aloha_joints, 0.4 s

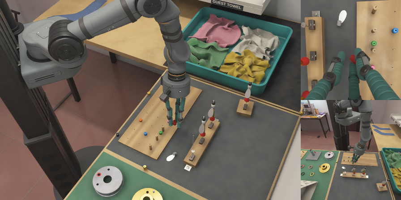R joints 61 -52 63 107 -52 26 -54, 435 -264 885, -15 -25 -96, -98 15 11, 23. Torso joints 914. Base. Camera 185 -996 1908, 14 64 -75, 95 -31 -9
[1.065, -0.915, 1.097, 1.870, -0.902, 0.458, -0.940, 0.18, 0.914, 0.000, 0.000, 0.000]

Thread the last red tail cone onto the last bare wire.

[0.959, -1.346, 1.338, 1.657, -1.198, 0.990, -0.251, 0.15, 0.914, 0.000, 0.000, 0.000]
